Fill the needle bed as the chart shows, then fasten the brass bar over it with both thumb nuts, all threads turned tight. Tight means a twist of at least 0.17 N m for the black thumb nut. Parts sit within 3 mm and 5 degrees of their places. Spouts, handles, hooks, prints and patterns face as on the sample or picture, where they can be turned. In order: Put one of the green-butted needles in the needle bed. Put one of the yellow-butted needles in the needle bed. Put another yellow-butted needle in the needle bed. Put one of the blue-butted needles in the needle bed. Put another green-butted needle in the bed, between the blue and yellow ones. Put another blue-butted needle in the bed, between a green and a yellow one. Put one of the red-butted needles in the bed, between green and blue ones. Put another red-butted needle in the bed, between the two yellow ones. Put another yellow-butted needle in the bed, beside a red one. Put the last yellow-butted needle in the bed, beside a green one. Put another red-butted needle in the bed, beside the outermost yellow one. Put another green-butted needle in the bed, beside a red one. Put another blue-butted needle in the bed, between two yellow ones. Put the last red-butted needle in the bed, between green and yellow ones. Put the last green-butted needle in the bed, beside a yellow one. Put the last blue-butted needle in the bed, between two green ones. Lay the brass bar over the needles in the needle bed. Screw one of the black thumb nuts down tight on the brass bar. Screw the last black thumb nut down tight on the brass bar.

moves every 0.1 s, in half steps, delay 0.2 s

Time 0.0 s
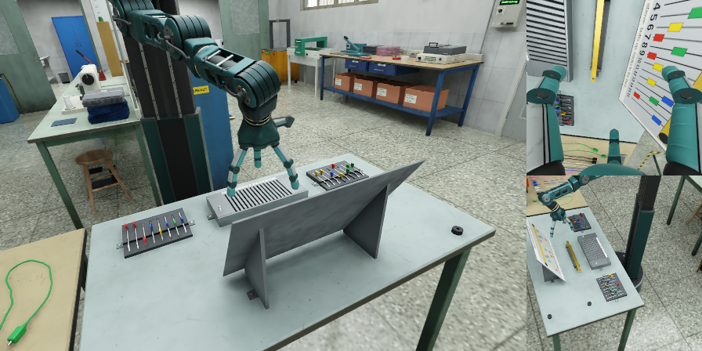C528 R492582400500600500511500401148t500416653i573542653m427542653e455505432

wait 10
R497500496t500506500i495497500m505497500
R493500495500502500500t500512500i490494500m510494500
Rt500511500i490494500m510494500
Rt500509500i491495500m509495500
Rt500506500i491495500m509495500
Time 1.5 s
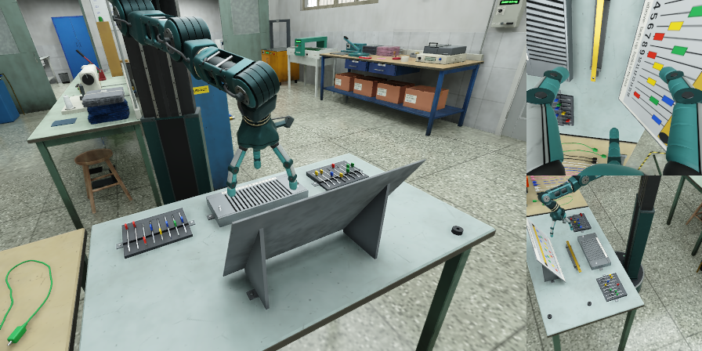C528 R492582399500600500511500401140t500422653i568539653m432539653e455505432

R500500500t500505500i491495500m509495500
Rt500505500i491495500m509495500
Rt500507500i491495500m509495500
Rt500508500i491495500m509495500
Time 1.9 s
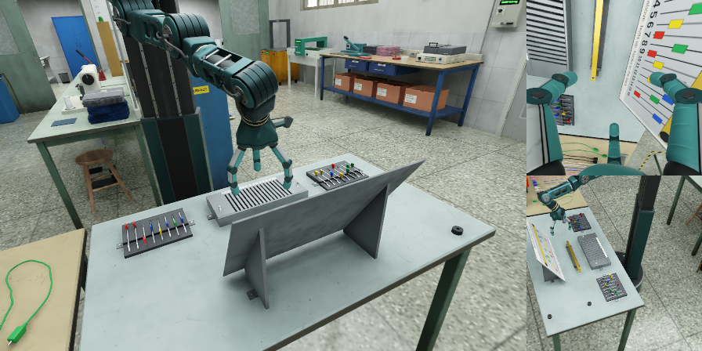C528 R492582399500600500510500401116t500432653i556532653m444532653e455504431

Rt500508500i490494500m510494500
R500490500t500508500i490494500m510494500e500494500
R500472500t500508500i490494500m510494500e500476500
R500456500t500508500i490494500m510494500e500456500
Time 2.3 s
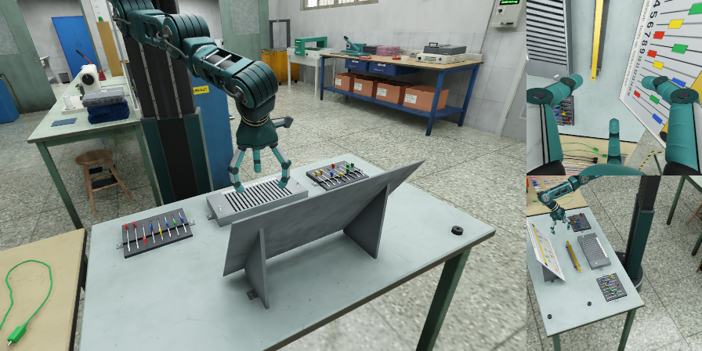C528 R491582399500600500510500401094t500441653i546526653m454526653e455504431

R498448500t500508500i489494500m511494500e500444498
R498450500t500511500i489494500m511494500e500444498
R500456500t500512500i489493500m511493500e500456500
R500472500t500512500i489493500m511493500e498478502
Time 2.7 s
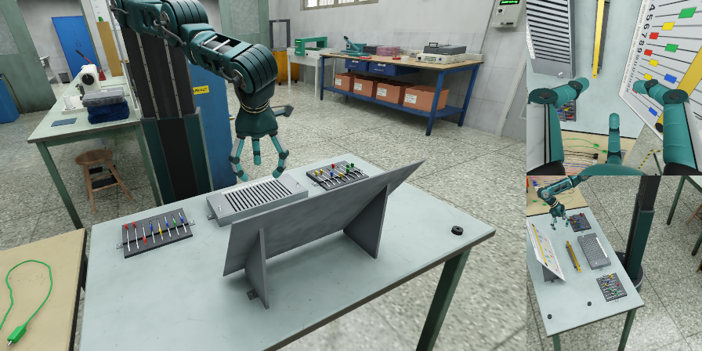C528 R492574399500600500510500401069t500450653i534520653m466520653e455496431

Rt500513499i488493499m512493499
Rt500513499i489494499m511494499
Rt500513500i495497500m505497500
Rt500512500i496498500m504498500
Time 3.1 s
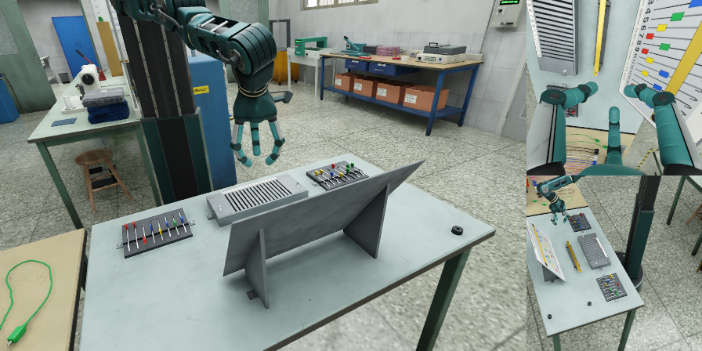C528 R491567399500600500510500401039t500465653i521512653m479512653e454490431

Rt500509500i499499500m501499500
Rt500507496i488493494m512493494
Rt500501500i499499500m501499500
Rt500502500i497498499m503498499
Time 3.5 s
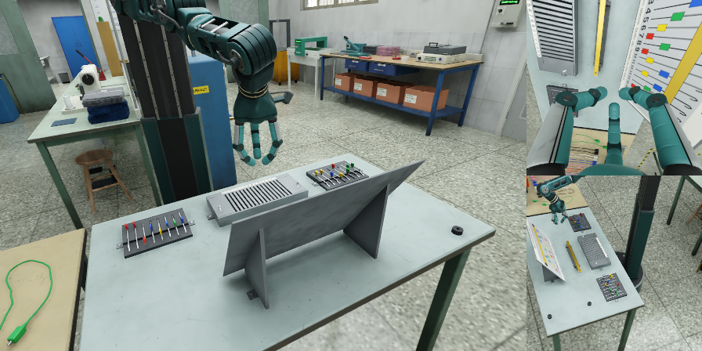C528 R491567399500600500510500401020t500480652i515508653m485508653e454491431

R499502494498504500500t500511496i489494493m511494493
R495508485496512501500t500499501i503502501m497502501
R489518474493522503500t500499502
R483528463489532504500e479538498
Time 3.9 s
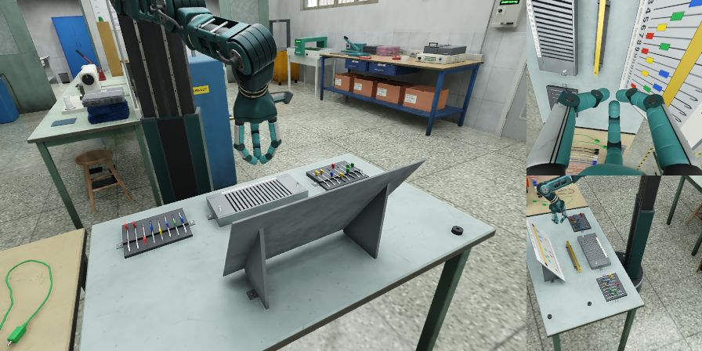C528 R491567399500600500509500400007t500485651i508505650m492505650e454491431

R475534454485544505500e477548494
R468538449485554505500e469558498
R462542448484562503500e461572499
R456542451486568503500e458576504
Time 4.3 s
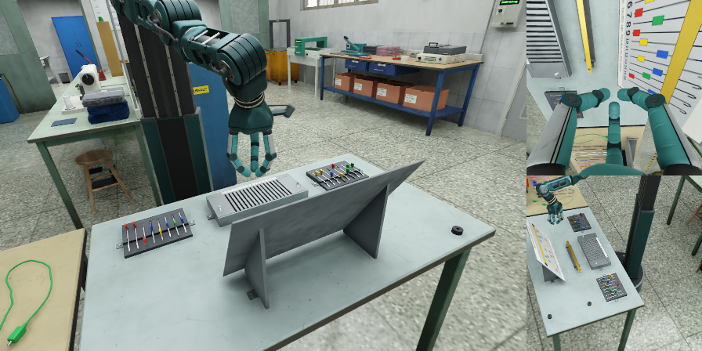C528 R488573391496600492487492401014t500484653i513507652m487507652e451498431

R451540456488574500500e453578509
R447538465489576498500
R447534477493578495500
R449530489496578491500
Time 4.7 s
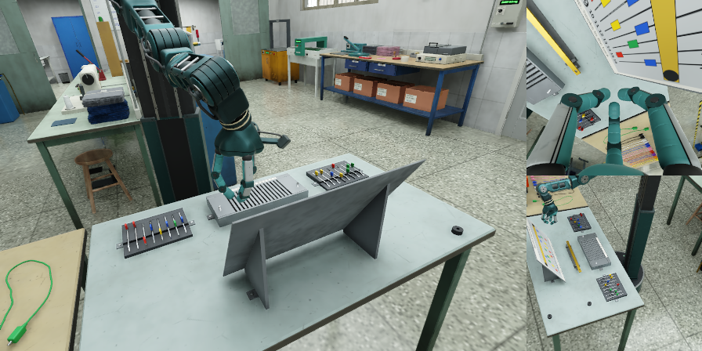C528 R478581381488598487442482420015t500484653i513508652m487508652e442513431

R455524498500576488500
R458520506504570487500
R467514508503562485500
R474510511505552485500
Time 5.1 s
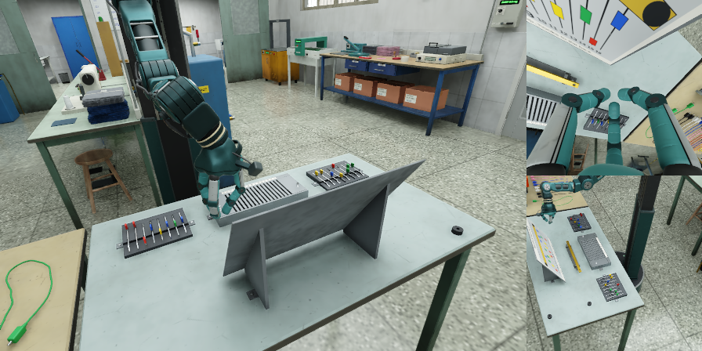C528 R468588378487599491408485465015t500484653i513508652m487508652e431529437

R480504512505542485500
R486502511504532489500
R491500508503522493500
R496500503501512496500
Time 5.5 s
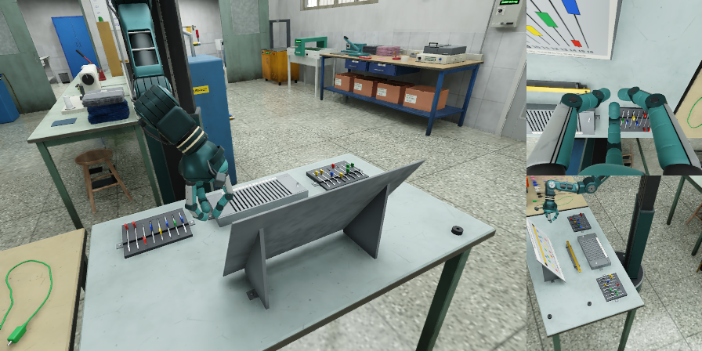C528 R462590381496600499400496503015t500484653i513508652m487508652e423539443

hold
hold
hold
R498504498500502500500
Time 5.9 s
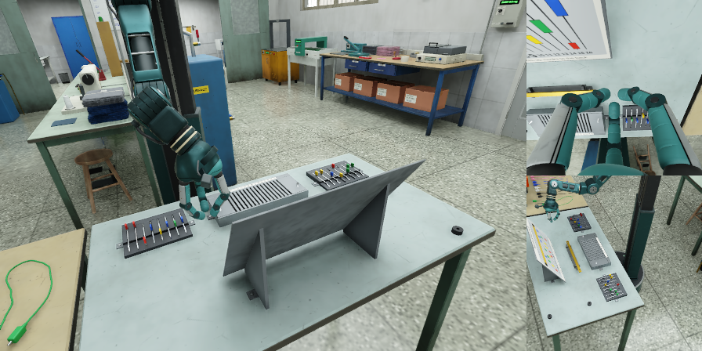C528 R461590382500600500401500514015t500484653i513508652m487508652e421542446

R493510497500508500500
R486528492500522500500
R479548488500536500500
R471566485500548500500
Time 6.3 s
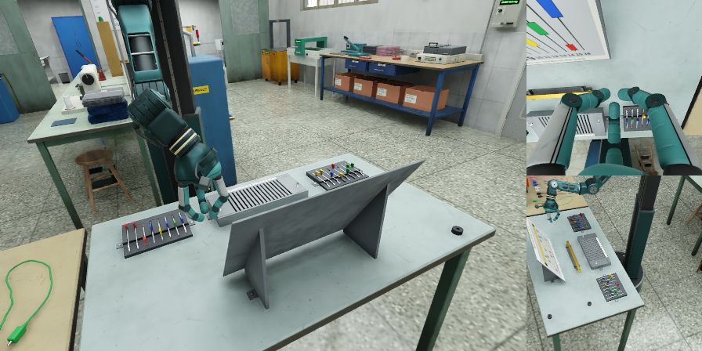C528 R460591381500600500402500518015t500484653i513508652m487508652e421542446

R466574482500554500500
R466570482498552502500
R473556485498544502500
R484536491498528500500
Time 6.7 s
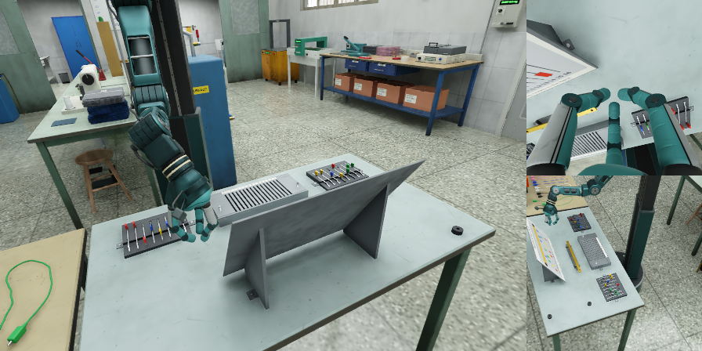C528 R454606378500600501414500551015t500484653i513508652m487508652e419545449

R493520495498514500500
hold
hold
hold
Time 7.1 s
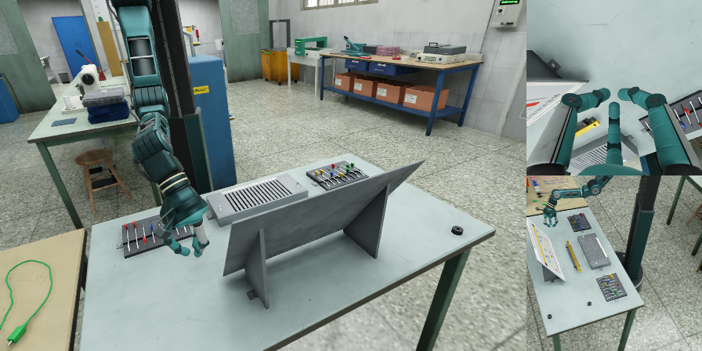C528 R451612376499600500425499566015t500484653i513508652m487508652e418546450

R498500500 B500500501
B500500506
B500500513
B500500521
R502500502 B500500528
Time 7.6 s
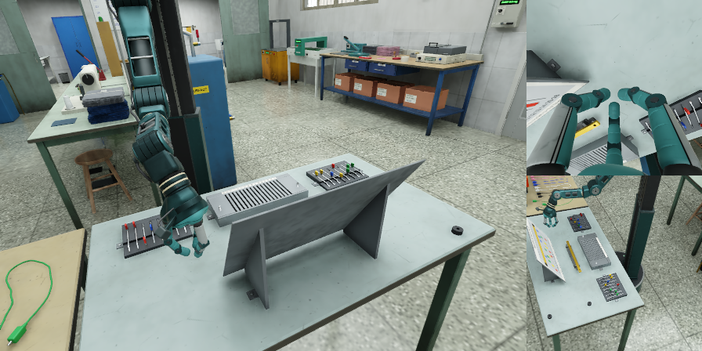C528 R451612376499600500424500565015t500484653i513508652m487508652e418546450

R504500501 B500500534
B500500540
B500500546
B500500552
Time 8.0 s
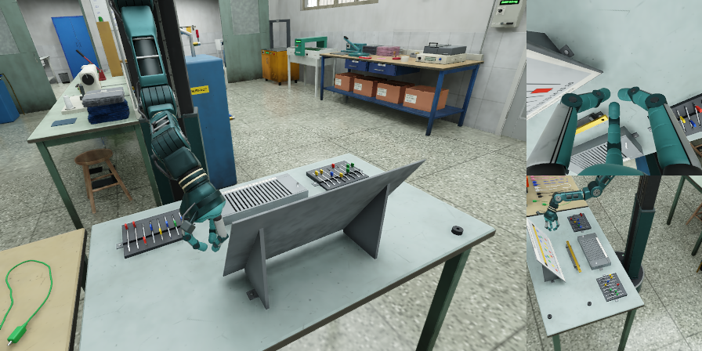C528 R462612381499600500419500559015t500484653i513508652m487508652e423546452

B500500558
B500500563
B500500567
R502500502 B500500571
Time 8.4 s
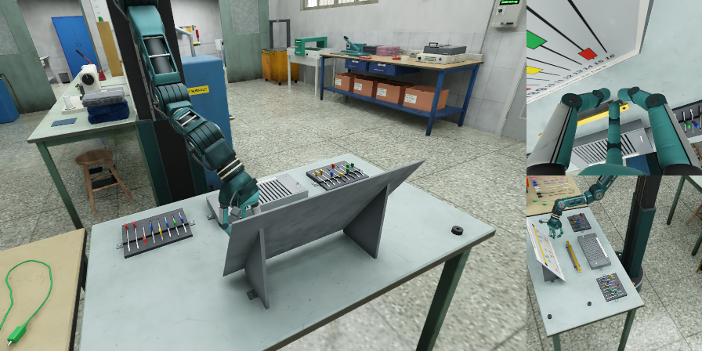C528 R485612393499600500410499544015t500484653i513508652m487508652e436546457

B500500575
B500500579
B500500582
B500500584
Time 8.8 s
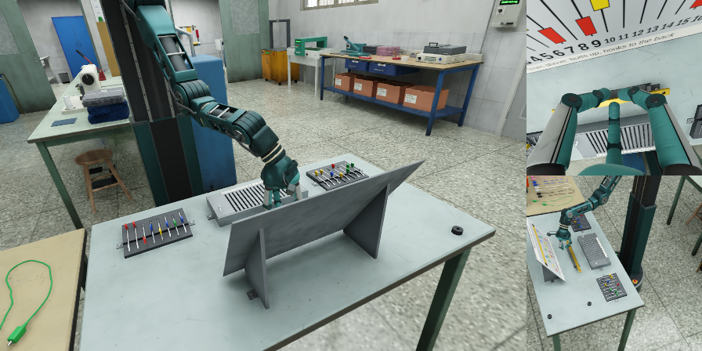C528 R507612411499600500404499527015t500484653i513508652m487508652e445546464

B500500585
B500500587
B500500587
B500500587
